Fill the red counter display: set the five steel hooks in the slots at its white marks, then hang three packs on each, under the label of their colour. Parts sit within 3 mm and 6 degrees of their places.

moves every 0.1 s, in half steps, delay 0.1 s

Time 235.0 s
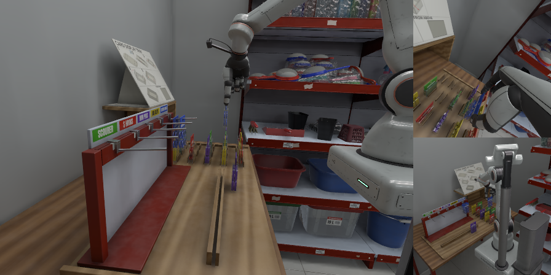C514 R523522489492600502509499600042t521523677i521609678m509564589r486560580l469560573e613420410

R469516385
R461520387
R454524391
R446528398
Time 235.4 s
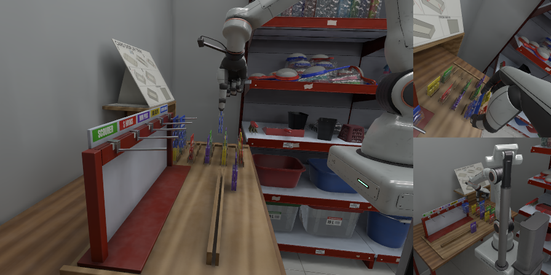C514 R514527465493600502509499600042t521523677i521609678m509564589r486560580l469560573e611420405

R439528405497500500500
R439524423
R445518447497500500500
R459512472
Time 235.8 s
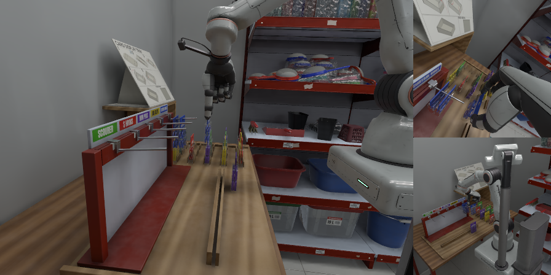C514 R502531451493600502510499599042t521523677i521609678m509564589r486560580l469560573e600423403

R475506490
R490500498
hold
hold
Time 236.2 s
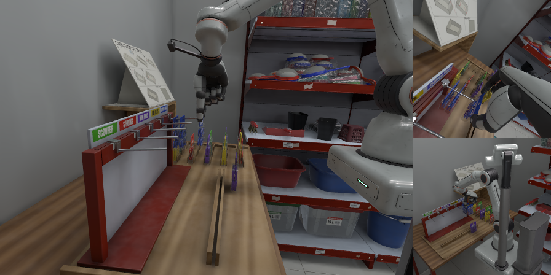C514 R499532450493600501510500600042t521523677i521609678m509564589r486560580l469560573e597425403

hold
hold
hold
hold
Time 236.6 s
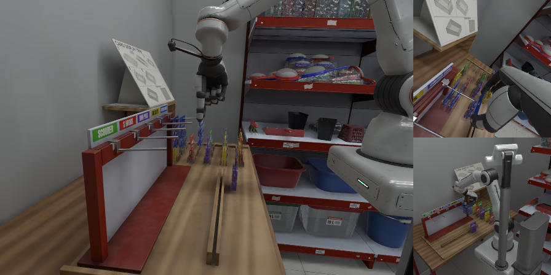C514 R499532450493600501510500600042t521523677i521609678m509564589r486560580l469560573e597425403

R503500503
hold
hold
hold
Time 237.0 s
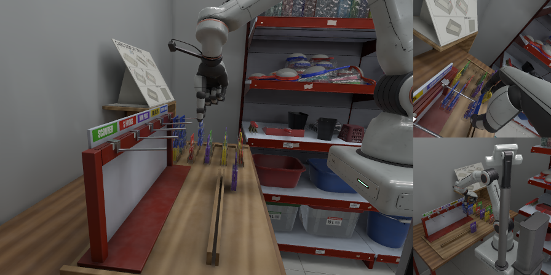C514 R499532450493600500510500600042t521523677i521609678m509564589r486560580l469560573e597425403

R496498498
R489498499
R482500500
R477502502
R470502503
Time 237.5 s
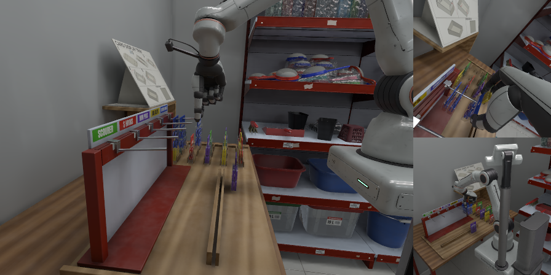C514 R495532450493600501510500600042t521523677i521609678m509564589r486560580l469560573e593426404

R467502502
R473506503
R480506502501498501500
R490504501
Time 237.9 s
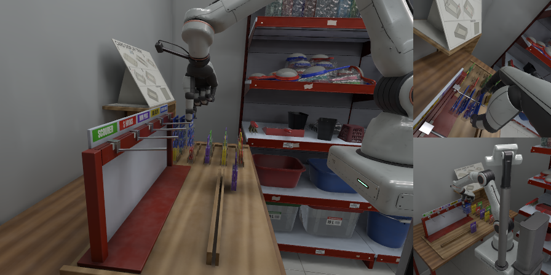C514 R488533451494600501510500600042t521523677i521609678m509564589r486560580l469560573e588430404

R497504500
hold
hold
hold
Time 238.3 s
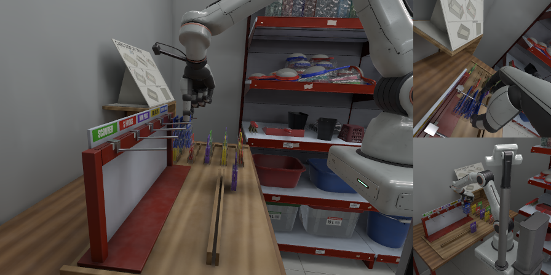C514 R487534451493600501509500600042t521523677i521609678m509564589r486560580l469560573e587430404

hold
hold
Rt500507499i500493499
Rt500501500i500499500
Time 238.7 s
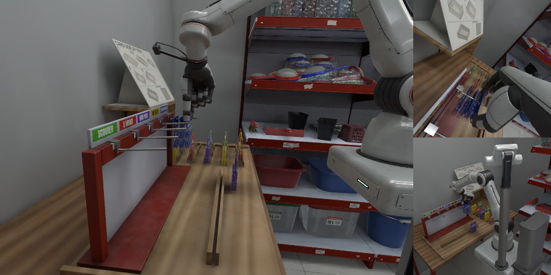C514 R487534451493600501509500600042t521523677i521609678m509564589r486560580l469560573e587430404

Rt500499500i500501500
Rt500499500i500502500
Rt500498500i500502500
Rt500497500i500502500
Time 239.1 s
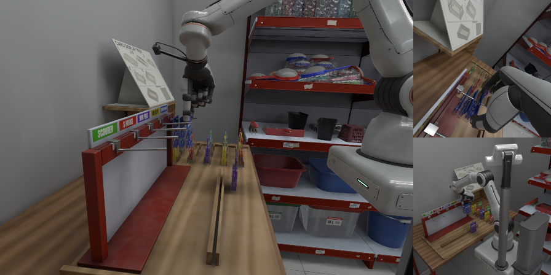C514 R487534451493600501509500600045t521521677i521612678m509564589r486560580l469560573e587430404

Rt500496500i500503500
Rm500499505r500499502l501498503
Rt500499500m500499508r500496505l500498504
Rm500499508r500498509l501497508
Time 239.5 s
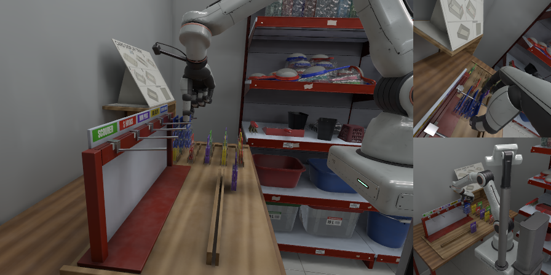C514 R487534451493600501509500600050t521518677i521614678m509563591r486559581l469559574e587430404

R503496500t500501500m500500509r500499506l500499504
R503488500m500499508r500500504
R501478501m500499507r500500503l500500502
R501466507
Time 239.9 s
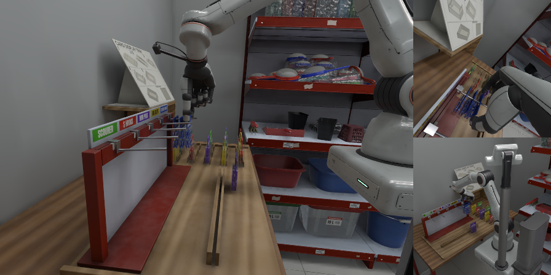C514 R487533451493600501509500600049t521518677i521615678m509562603r486557589l469557579e588429404

R498460518499500501500r500500503
R492460542500500503500r500500503l501500502
R485464564500500506500r500500503l501500502
R477474585501500507500
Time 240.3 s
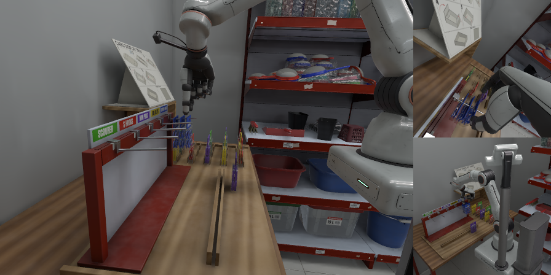C514 R486525458491600501509500600048t521518677i521615678m509562605r486557593l469557582e589429407

R474486596501500507500l500499501
R468504599501500507500l500499501
R465524596501500507500
R466548582502500509500
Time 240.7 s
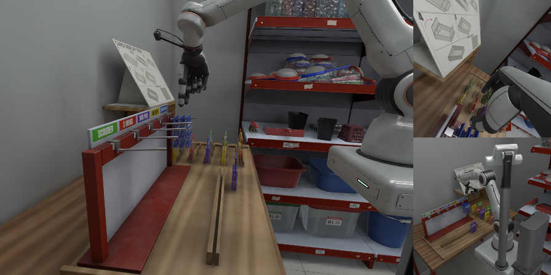C514 R478523478487599500509501600048t521518677i521615678m509562605r486557594l469556584e582435415

R471566564502502509500l501500501
R479580540502502509500
R489584521504500507500
R498578507
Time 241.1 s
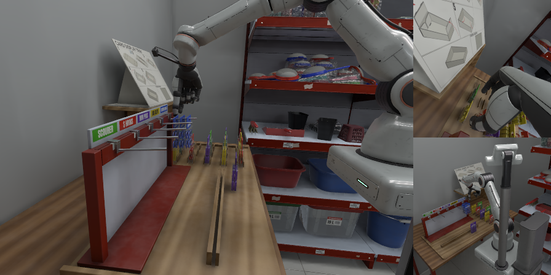C514 R472539491483599500509501600048t521518677i521615678m509562605r486557594l470556585e575443421

R503562500
R503542497
R503522497
R503510497
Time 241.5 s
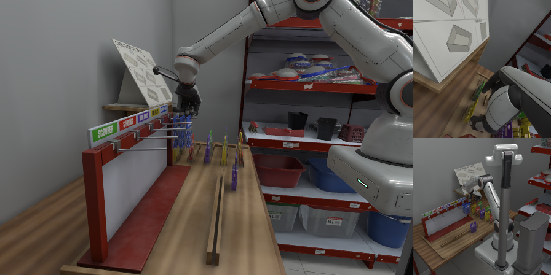C514 R472551492482598502509500600048t521518677i521615678m509562605r486557594l470556585e572446423

hold
hold
hold
hold
R500506500
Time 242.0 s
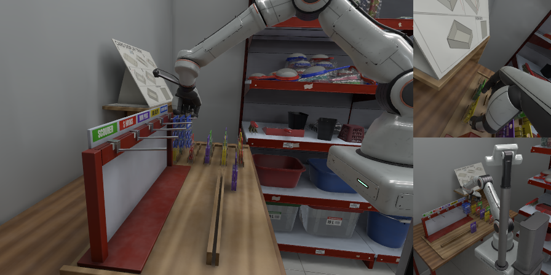C514 R472552491482598502509500600048t521518677i521615678m509562605r486557594l470556585e572446422

R497518500
R500530500499498501500
R500534500
R503528500
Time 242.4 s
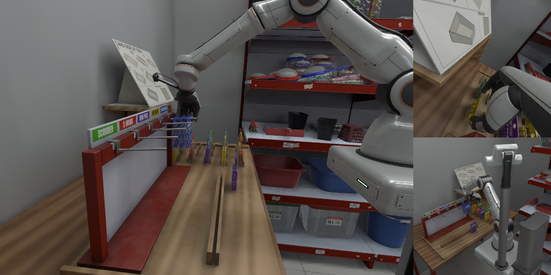C514 R471559492481598501508501600048t521518677i521615678m509562605r486557594l470556585e570448423

R501518499501500501500
R501508499
hold
hold
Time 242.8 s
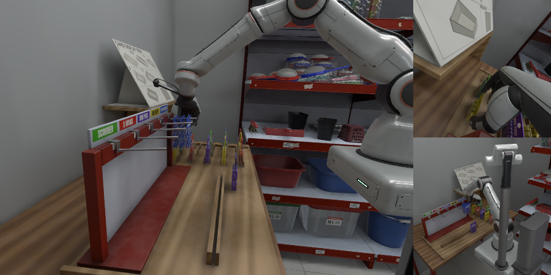C514 R471561492481598501508500600048t521518677i521615678m509562605r486557594l470556585e569449424

hold
Rt500505500i500495500
hold
Rt500505500i500495500
Rt500500499i501499500
Rt500503499i501496499m500500499r500500499l500500499
Rt500507499i501492499m500500496r500500496l500500496
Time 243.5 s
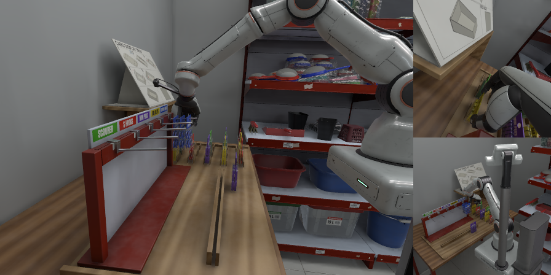C514 R471561492481598501508500600043t521522677i521611678m509562605r486557594l470556585e569449424

Rt501511499i501490499m500499495l501500496
Rm500500495r500500496l501501496
Rt501511499i501490499m500500495r500500496l501501496
Rm500500496r500500496
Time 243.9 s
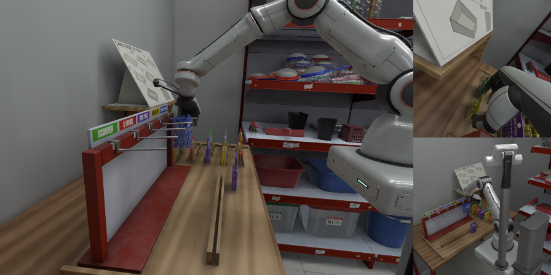C514 R471561492481598501508500600041t522523676i522609678m509561600r486557590l470556580e569449424

R501492499m500500496r500501496l500501497
R501484499m500500496r500501496l500501497
R503468500
R503450500m500500496r499501496l500501497
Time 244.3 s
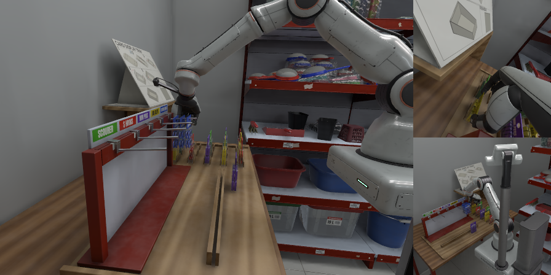C514 R471559491481598501508500600041t521523676i522609678m509562594r486558584l470558576e570448423

R501432499
R501424499m500501497r499501497l500501497
R507418496
R522420491m500502498r500502498
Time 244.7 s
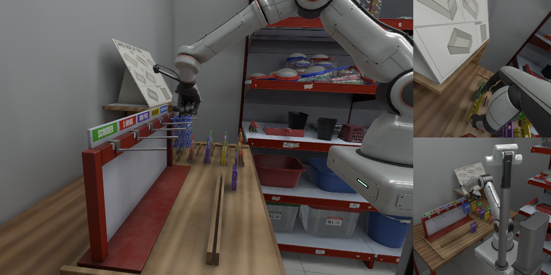C514 R472541491480598502508500600042t521523676i522609678m509562590r486559580l469559573e575442421

R544428480
R566438465
R581448449
R590462436499502499500
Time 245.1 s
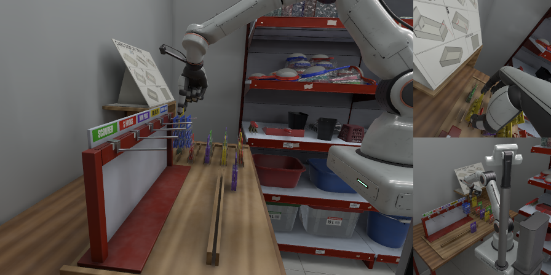C514 R482529486480598502508500600042t521523676i522609678m509564589r486560580l469559572e590430415

R588476424
R581486414
R568494405
R557504395
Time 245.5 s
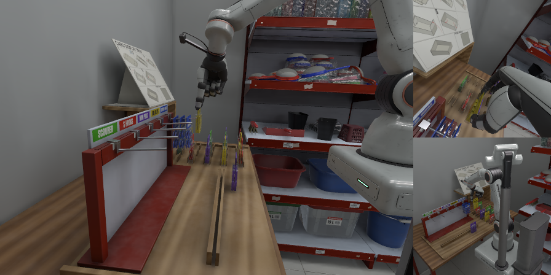C514 R500524468479598502509500600042t521523676i522609678m509564589r486560580l469559572e607421405

R540510392
R523518385
R500522390
R482526390497502497500
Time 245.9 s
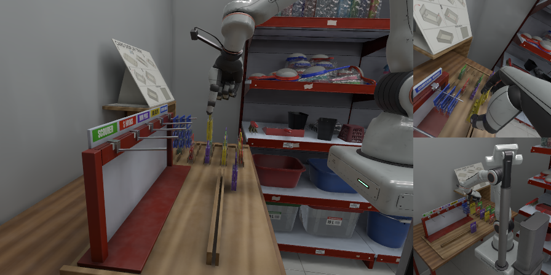C514 R507527444480598503509499600042t521523676i522609678m509564589r486560580l469559572e613419400

R465524407
R457518434
R460512461
R471506483
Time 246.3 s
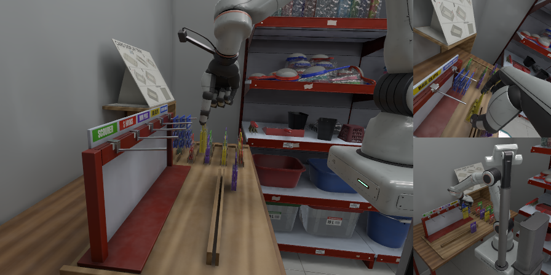C514 R500531427481598503511499599042t521523676i522609678m509564589r486560580l469559572e603422396

R483502496
hold
hold
hold
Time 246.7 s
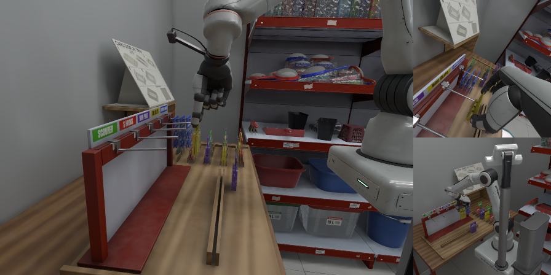C514 R496532425481598502510500599042t521523676i522609678m509564589r486560580l469559572e601423396

R496498501t502510499i500490499r500501499
R489500502
R481500503
R477502504501502501500
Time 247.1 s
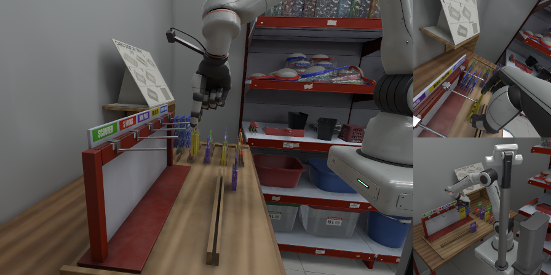C514 R495532425481598501510501599042t523523676i521609678m509564589r486561579l469559572e599424396

R469502504
R460502503
R456502505
R454504506
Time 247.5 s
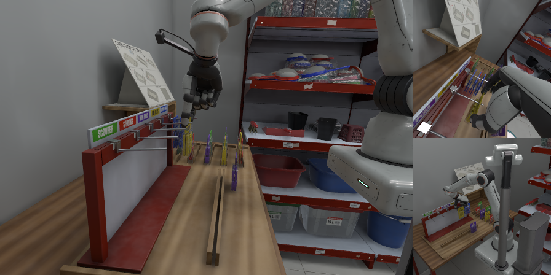C514 R485533426481598502511500599042t523523676i521609678m509564589r486561579l469559572e591427396

R453504505
R457504503
R469504504t499510499
R481506503
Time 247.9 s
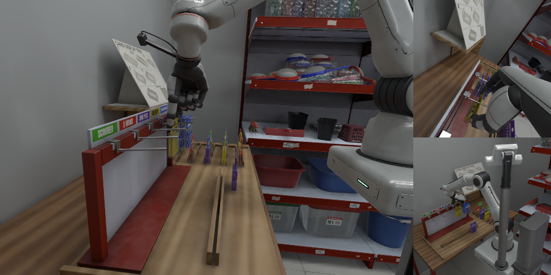C514 R476534427481598502511500599042t523523676i521609678m509564589r486561579l469559572e583432396

R491504502
R496504501
hold
hold
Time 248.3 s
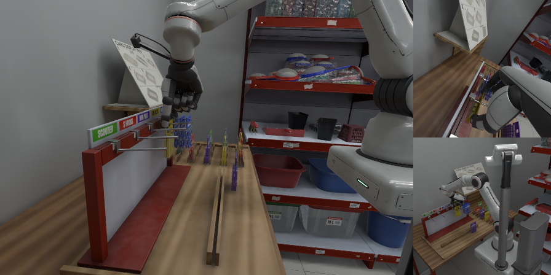C514 R474536427481598502511500599042t521523676i521609678m509564589r486561579l469559572e582433396

hold
Rt500508499i501492499
Rt500503500i500497500
Rt500499500i500501500
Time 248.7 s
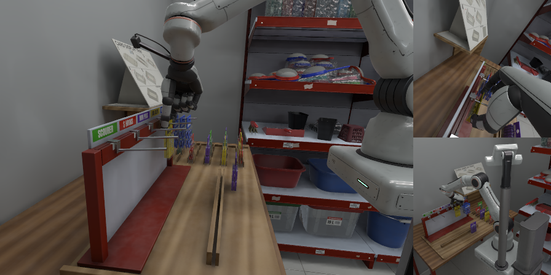C514 R474535427481598502511500599042t521523676i521609678m509564589r486561579l469559572e582433396

Rt500499500i500501500
Rt500498500i500502500
Rt500498500i500502500
Rt500496500i500503500
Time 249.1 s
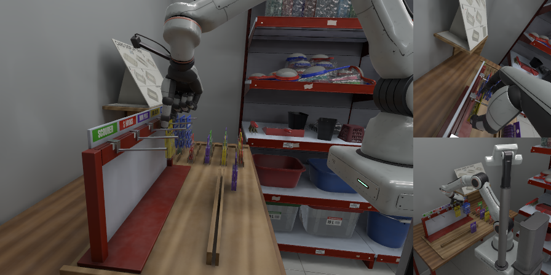C514 R474536427481598502511500599046t521521677i520612678m509564589r486561579l469559572e582433396

Rt500497500m500499503r500499502l500499502
Rt500499500m500499508r500499505l500498505
Ri501500500m500499508r500496506l501497508
Ri501500500m500500509r500498508l500499506
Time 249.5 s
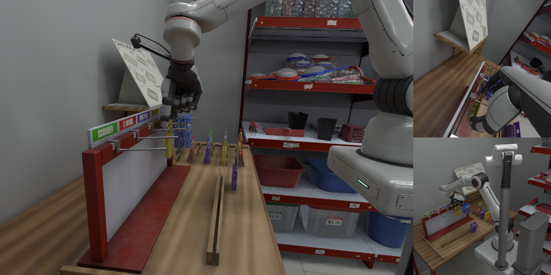C514 R474536427481598502511500599049t521518676i521614678m509562596r486559584l469557577e582433396

R503490500m500500508r500499504l501499503
R504480502m500499507r500500503l501500502
R505468506r500500503l501500502
R512460513500500497500l500500502
